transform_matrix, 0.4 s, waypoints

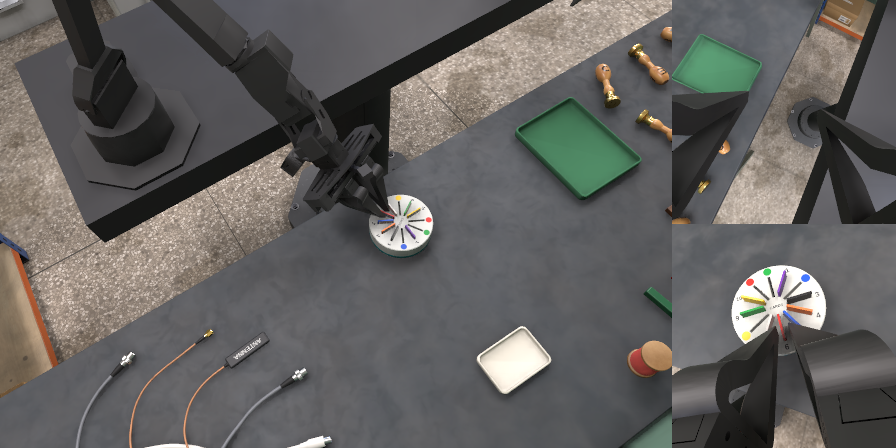R 411 -210 840, 60 26 -76, 45 -89 5, 11. L 308 181 974, 19 -58 -79, -97 -22 -7, 66. Camera 729 -428 1538, -42 19 -89, 53 85 -7
right matrix: 0.659 0.454 0.600 0.411 0.373 -0.890 0.263 -0.210 0.653 0.050 -0.755 0.840; gripper: 0.011
left matrix: 0.135 -0.973 0.188 0.308 -0.783 -0.221 -0.581 0.181 0.607 -0.069 -0.792 0.974; gripper: 0.066

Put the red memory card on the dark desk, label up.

right matrix: 0.666 0.448 0.597 0.411 0.368 -0.893 0.260 -0.210 0.649 0.047 -0.759 0.840; gripper: 0.000
left matrix: 0.135 -0.973 0.188 0.309 -0.784 -0.221 -0.580 0.181 0.606 -0.069 -0.792 0.974
